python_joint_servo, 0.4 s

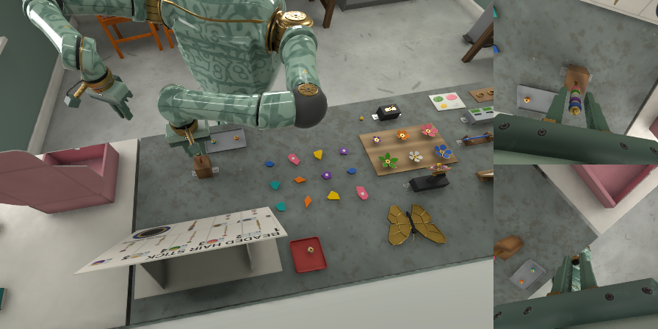R joints 128 35 -105 106 -100 103 -147, 471 -141 208, -1 0 -100, 5 -100 0, 13. L joints 110 29 -94 106 -117 107 -102, 470 92 140, 0 0 -100, 58 -82 0, 30. Torso joints 253. Base. Camera 749 422 756, -42 -24 -87, -42 91 -5
right.servo_j([2.242, 0.609, -1.828, 1.854, -1.754, 1.802, -2.571])
right.gripper.move(0.013)
left.servo_j([1.919, 0.498, -1.634, 1.847, -2.042, 1.874, -1.780])
left.gripper.move(0.030)
torso.move(0.253)
base.move(0.000, 0.000, 0.000)

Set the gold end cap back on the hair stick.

right.gripper.move(0.007)
left.servo_j([1.996, 0.494, -1.611, 1.828, -1.989, 1.933, -1.821])
